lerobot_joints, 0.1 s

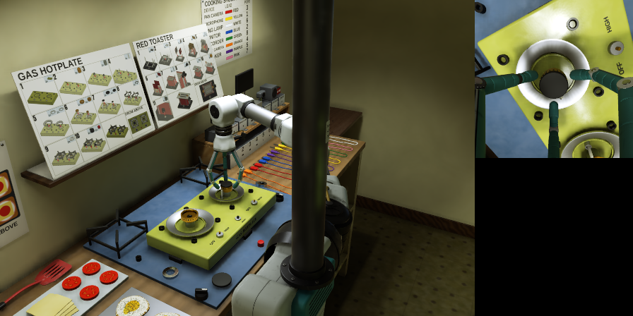R joints 100 67 -94 51 -91 94 38, 560 -628 121, -1 -2 -100, -57 82 -1, 55, tips 0 -34 199, 30 17 200, -29 17 199. Torso joints 342. Base. Camera -215 536 914, 47 -76 -44, -85 -52 -1
{"j1.pos": 100.4, "j2.pos": 67.4, "j3.pos": -94.2, "j4.pos": 50.5, "j5.pos": -91.1, "j6.pos": 94.1, "j7.pos": 38.4, "grip.pos": 31, "thumb_x.pos": 0.0, "thumb_y.pos": -33.6, "thumb_z.pos": 199.0, "index_x.pos": 29.6, "index_y.pos": 16.9, "index_z.pos": 199.6, "middle_x.pos": -29.2, "middle_y.pos": 16.7, "middle_z.pos": 199.3, "t1.pos": 341.9, "forward.pos": 0.0, "left.pos": 0.0, "turn_left.pos": 0.0}

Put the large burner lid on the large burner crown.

{"j1.pos": 102.9, "j2.pos": 70.5, "j3.pos": -93.4, "j4.pos": 59.5, "j5.pos": -91.7, "j6.pos": 97.1, "j7.pos": 44.1, "grip.pos": 41, "thumb_x.pos": 0.0, "thumb_y.pos": -42.0, "thumb_z.pos": 199.0, "index_x.pos": 36.5, "index_y.pos": 21.3, "index_z.pos": 199.6, "middle_x.pos": -36.1, "middle_y.pos": 21.0, "middle_z.pos": 199.3, "t1.pos": 341.9, "forward.pos": 0.0, "left.pos": 0.1, "turn_left.pos": 0.0}
